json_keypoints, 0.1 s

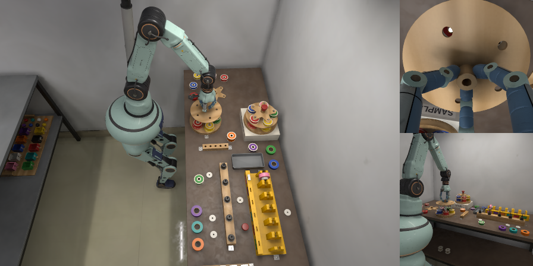R 327 -38 137, -1 -1 -100, 29 96 -1, 19, tips 0 -17 146, 16 9 146, -15 9 146. Base. Camera 242 -947 1290, 3 54 -84, 100 -5 0
{"arm": {"points": [328.4, -37.7, 257.1, 321.0, -57.0, 137.3, 332.3, -19.6, 136.9], "thumb": [0.0, -17.4, 145.9], "index": [15.7, 8.7, 146.4], "middle": [-14.9, 8.7, 146.0]}, "base": [0.0, 0.0, 0.000]}

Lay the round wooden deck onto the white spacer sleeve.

{"arm": {"points": [328.1, -38.2, 250.1, 322.9, -50.5, 130.2, 330.0, -27.0, 130.0], "thumb": [0.0, -4.9, 140.0], "index": [-2.3, -1.3, 136.3], "middle": [1.5, 0.8, 137.4]}, "base": [0.1, 0.1, 0.000]}
